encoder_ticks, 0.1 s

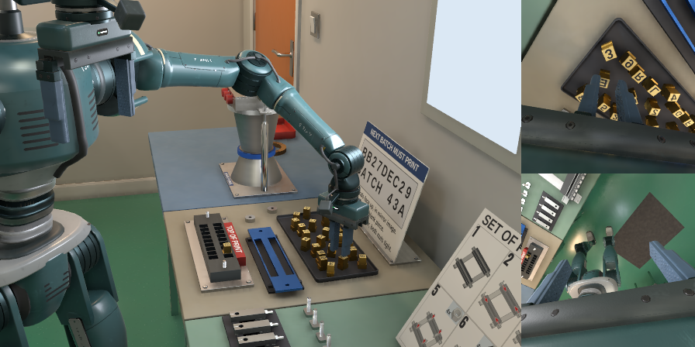R joints 151 41 -119 102 -45 97 -128, 370 -192 520, 0 0 -100, 0 -100 0, 110. L joints 78 59 -111 72 -86 59 -96, 475 441 58, -1 -1 -100, -94 33 0, 23. Torso joints 490. Base. Camera 887 -752 749, -42 82 -38, 89 46 0
3768,2510,698,3206,1540,3154,595,110,2938,2715,786,2870,1072,2718,958,23,490,0,0,2048

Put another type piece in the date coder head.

3768,2510,698,3207,1540,3154,596,110,2931,2703,791,2844,1074,2714,917,23,490,0,0,2048
